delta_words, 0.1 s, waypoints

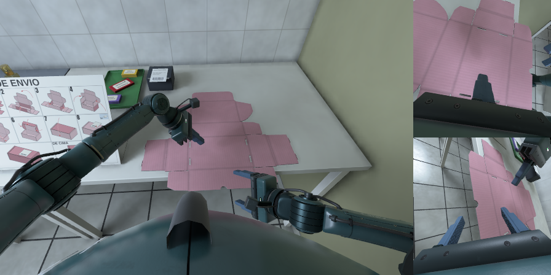R 97 533 260, -53 62 58, -6 -71 70, 82. L -22 519 432, 59 81 4, 7 0 -100, 0. Base. Head -4 49. Camera 1397, 0 76 65, 100 0 0

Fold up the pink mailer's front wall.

R down 20 away 20 tipaway 0 L right 20 down 20 away 10 ccw 1 open 1 B500500500 E500499
